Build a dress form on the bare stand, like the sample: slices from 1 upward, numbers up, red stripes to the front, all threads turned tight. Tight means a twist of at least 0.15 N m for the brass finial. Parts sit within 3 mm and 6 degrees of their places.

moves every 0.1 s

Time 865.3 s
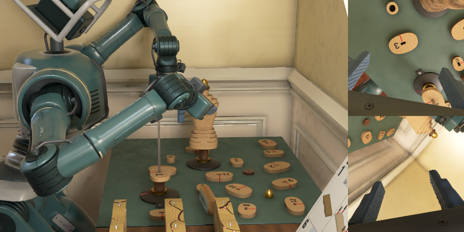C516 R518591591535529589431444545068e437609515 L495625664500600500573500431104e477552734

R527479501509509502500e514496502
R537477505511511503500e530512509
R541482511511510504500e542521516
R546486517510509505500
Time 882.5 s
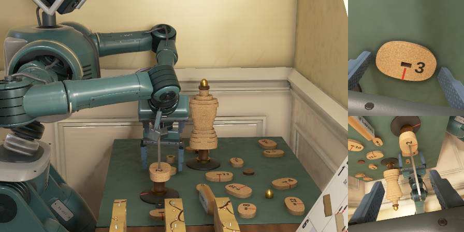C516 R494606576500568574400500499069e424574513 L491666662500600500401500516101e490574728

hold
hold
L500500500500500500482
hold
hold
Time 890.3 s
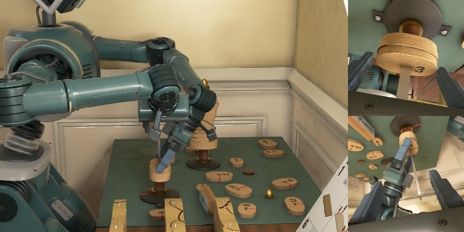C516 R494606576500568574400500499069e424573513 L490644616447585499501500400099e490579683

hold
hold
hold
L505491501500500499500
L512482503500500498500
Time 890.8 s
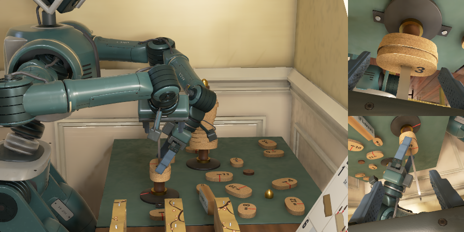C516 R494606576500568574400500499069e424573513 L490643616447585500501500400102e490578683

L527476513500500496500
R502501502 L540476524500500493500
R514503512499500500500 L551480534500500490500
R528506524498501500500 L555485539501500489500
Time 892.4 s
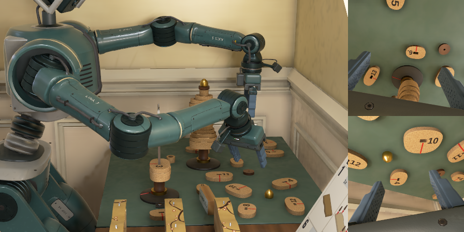C516 R554643612531586541421498562069e479600544 L560626691498600500502500400102e491566719

R546531529495521504500 L510496550
R543529532495520504500 L506497534
R539526534497518503500 L503498516
R535523534498515501500
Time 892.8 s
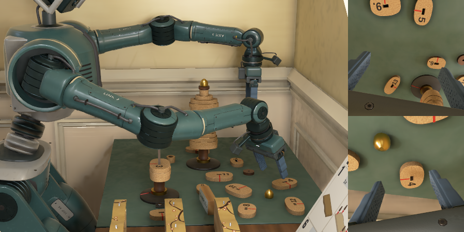C516 R570654624533590529439497579069e492602569 L563625707500600500502500400102e490567725

R525518526499511500500 L500500500
R515513515499508500500
R507508505
L500500499
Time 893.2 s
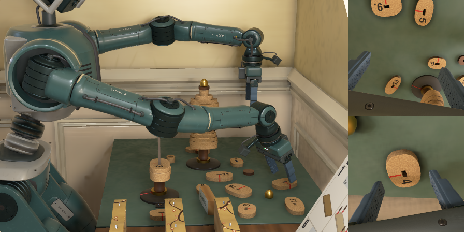C516 R580661634536591522451498587069e495602586 L563625707500600500502500400102e490567725

R501501499500500499500
hold
hold
hold
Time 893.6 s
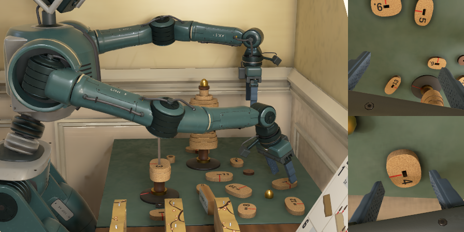C516 R580661634537590522451498587069e495602586 L563625707500600500502500400102e490567725

Re502494498
Re504488497
Re504485497
Re504485498
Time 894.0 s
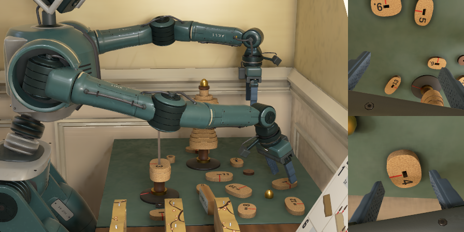C516 R580661634537590522451498587069e496598585 L563625707500600500502500400102e490567725

Re503484499
Re503485501
R500500500e503485502
Re503486503
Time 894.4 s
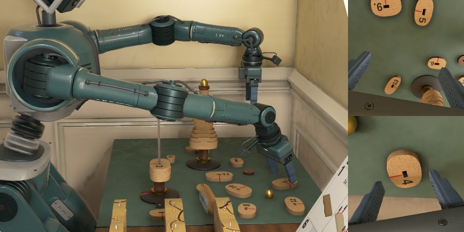C516 R580661634537590522452498587069e497592585 L563625707500600500502500400102e490567725

R500500499e503486503
Re502488503
hold
hold
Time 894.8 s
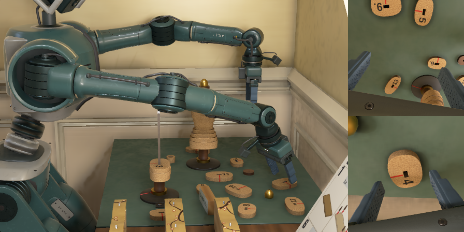C516 R580661633537590523452498587069e498588586 L563625707500600500502500400102e490567725

hold
R499507501500501500500
R499512501500502500500
R499514501500502500500
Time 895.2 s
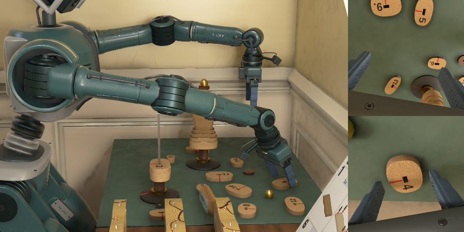C516 R580664634537590522453498588069e498589587 L563625707500600500502500400102e490567725

R500510500
R500506499
hold
R500500500
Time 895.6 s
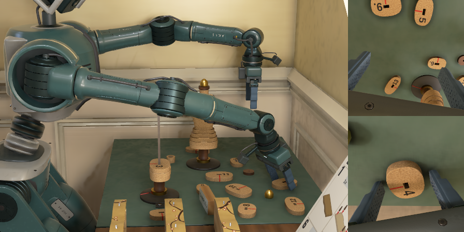C516 R580666634537590522454498589069e498591588 L563625707500600500502500400102e490567725

R500500500500500500480
hold
hold
hold
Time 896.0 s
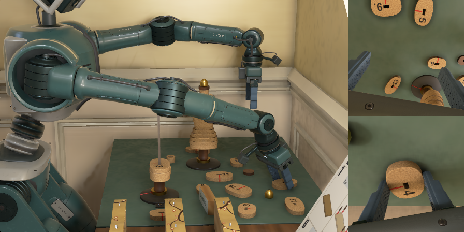C516 R580666634537590522454498589051e498591588 L563625707500600500502500400102e490567725

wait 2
R499493500
R498483500
R492466499499500501500
R484453498498500503500
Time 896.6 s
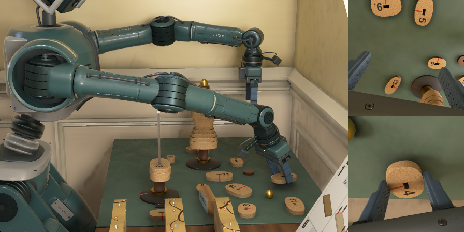C516 R578660634537591521453498588051e498585584 L563625707500600500502500400102e490567725

R477444497498500504500e499454476
R471442497497500506500e495452479
R467442498496500507500
R464443498496500508500
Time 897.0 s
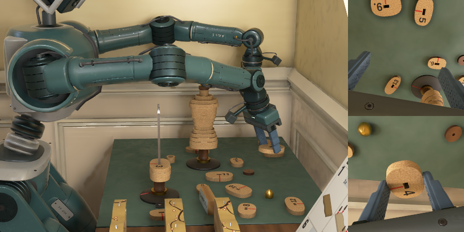C516 R567636633530594518453498588051e496566575 L563625707500600500502500400102e490567725

R462444499496500508500
R461445500496502508500
R461447500496509508500
R460449501497517507500
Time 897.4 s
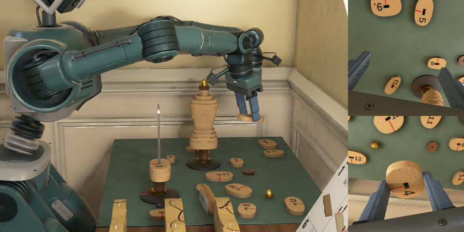C516 R551613633521597512458498591051e491551570 L563625707500600500502500400102e490567725

R460453502499524504500
R461458502500530502500
R463464501500533501500e481466503
R466470502499535500500e481467506
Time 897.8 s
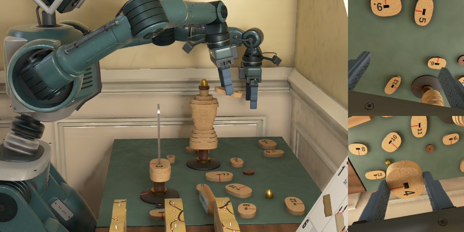C516 R535595634520598503496498600051e484537570 L563625707500600500502500400102e490567725

R468475502499535498500e481470508
R469480501499535496500
R470487499498536496500
R471492497497537495500
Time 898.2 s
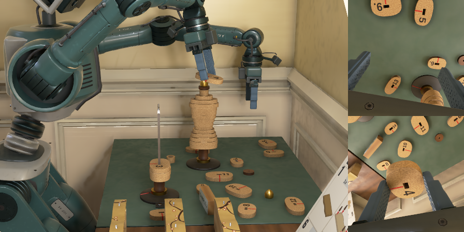C516 R522587634522597491545499589051e476526573 L563625707500600500502500400102e490567725

R472498495496537495500
R473503492495537495500
R475509489494538496500e488486519
R475513485494538497500e490489518
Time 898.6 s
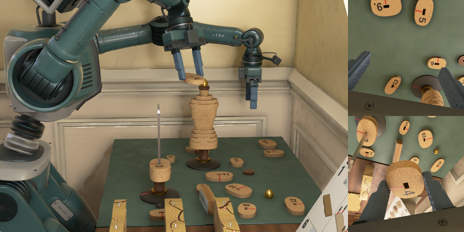C516 R512587632519595475580500559051e470519581 L563625707500600500502500400102e490567725

R474517481494537498500e492492512
R474519479495535498500
R479516482497527499500
R484512487498517500500
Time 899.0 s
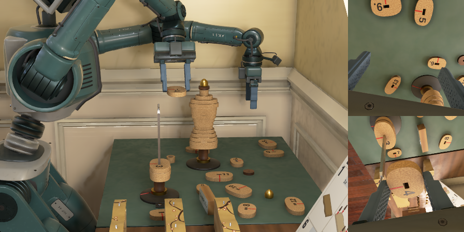C516 R501595624504592461599501512051e468516584 L563625707500600500502500400102e490567725

R491506493499508500500
R497502498500503500500
hold
hold
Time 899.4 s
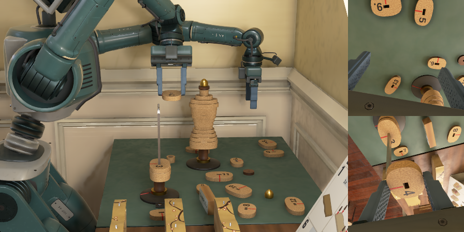C516 R498597622499591460600501501051e467516583 L563625707500600500502500400102e490567725

hold
R494501496
R487501492
R482502489
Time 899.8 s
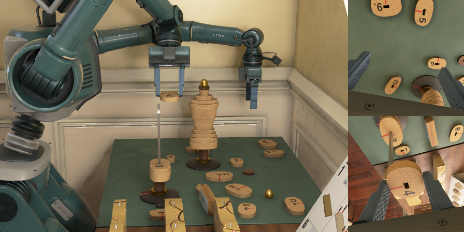C516 R496597620499591460600501501051e466515582 L563625707500600500502500400102e490567725

R482503489
R486504491
R492504495
R497503498
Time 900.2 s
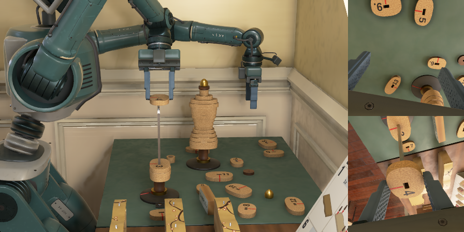C516 R490599617500592460600501501051e464514578 L563625707500600500502500400102e490567725

R499501499
hold
hold
R500500500
R500502500
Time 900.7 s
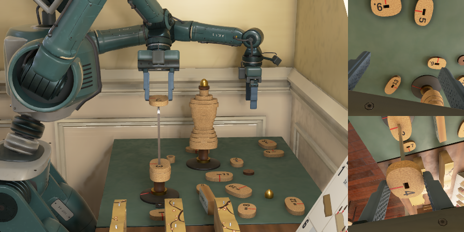C516 R489599617499592460600501501051e464514578 L563625707500600500502500400102e490567725

R500504500
R500505500
R500505500
hold
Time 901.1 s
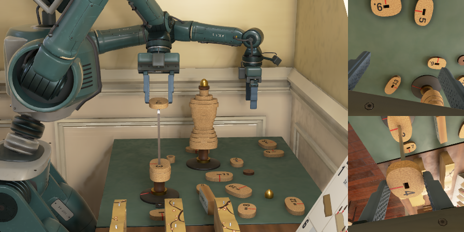C516 R489601617499591460600501501051e464515578 L563625707500600500502500400102e490567725

hold
hold
R500505500
R500510500
R500514500
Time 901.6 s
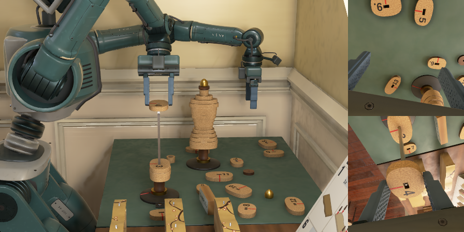C516 R489603617499592460600501501051e465515579 L563625707500600500502500400102e490567725

R500514500
R500514500
R500513500501500500500
R500509500507500500500
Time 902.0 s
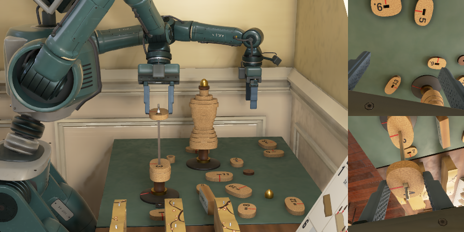C516 R489609617499592460600501501051e468517580 L563625707500600500502500400102e490567725

R500503500514500500500
R500500500518500500500
R500499500518500500500
R500499500518500501500
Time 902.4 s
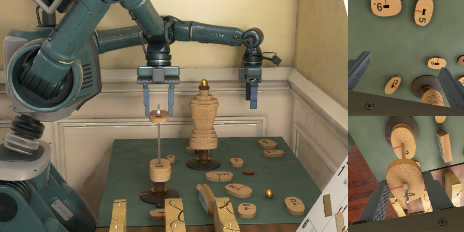C516 R489610617500598482600501501051e466519566 L563625707500600500502500400102e490567725

R500499500518500501500
R500499500518500501500
R500499500518500500500
R500499500518500500500
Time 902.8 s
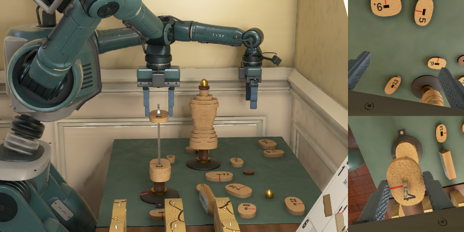C516 R490609617499600508600501501051e462527549 L563625707500600500502500400102e490567725

R500499500518500500500
R500500500518500501500e489531464
R500500499518500501500e489537464
R500500499517500500500
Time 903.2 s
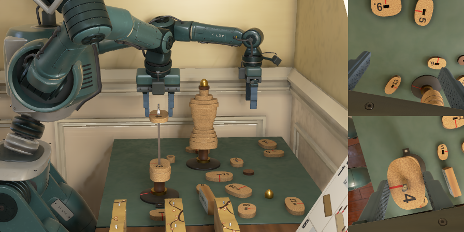C516 R490609617499594534600501501051e457539533 L563625707500600500502500400102e490567725

R500500499517500500500e487539470
R500500500518500500500e486542473
R500500499518500501500
R500500500518500501500e482535481
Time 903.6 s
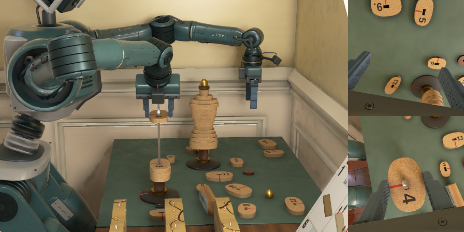C516 R490608617499582557600500501051e451556522 L563625707500600500502500400102e490567725

R500502500516500501500e484532485
R500516500508500500500
R500532500498500500500
R500543500e512510504
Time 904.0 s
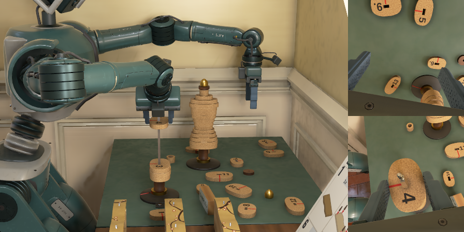C516 R490615616499574567600500501051e448565519 L563625707500600500502500400102e490567725

R500546500e510515501
R500546500e510518502
R500542500e510515503
R500533500
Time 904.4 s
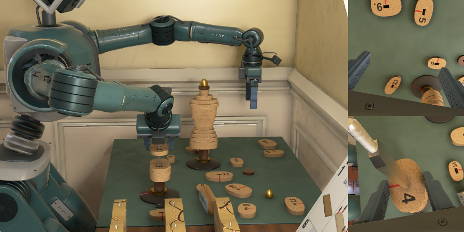C516 R490634616499575566600500501051e452571520 L563625707500600500502500400102e490567725

R500522500
R500514500
R500509500499500500517
hold
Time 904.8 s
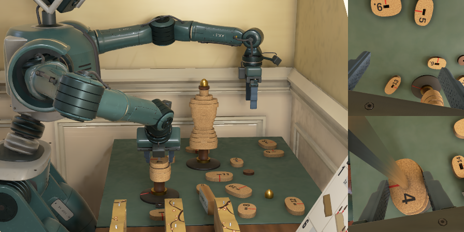C516 R490641617500576565600500500052e454573520 L563625707500600500502500400102e490567725

R500501500500500500500
hold
hold
hold
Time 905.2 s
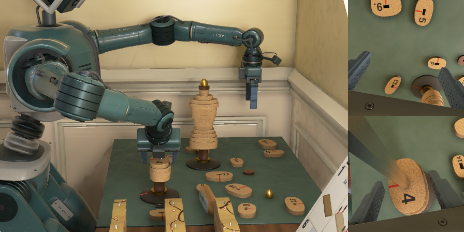C516 R490641616500576566600500500068e454573521 L563625707500600500502500400102e490567725

R500492495499500500500 L512503493500499496470
R500485489496500500500 L523508486500498491460
R501481478490500500500 L528523485501498487464
R502482470483500500500 L527537490501498484500
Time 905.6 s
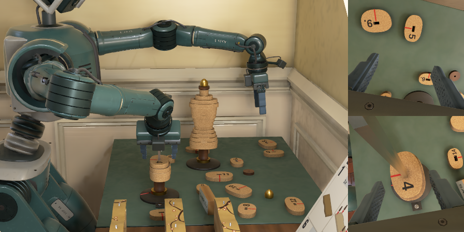C516 R490636612499580560600500501068e451572519 L571629703511599501504500400079e492570720

R503485465479500499500 L524547496501497484500
R504487463478500499500 L521549498501497484500
R505489460478500500500 L519550498501497485500
R506490458477500500500 L517548498501498487500
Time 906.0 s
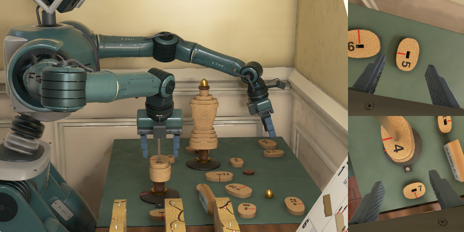C516 R492630595500595531600500501068e448568518 L581651701534594503508501400061e492580720

R507490457478500500500 L513537498500499490500
R507489457479500500500 L508524498500499493500
R506490463483500500500 L504511498
R504493473488500500500 L501504499
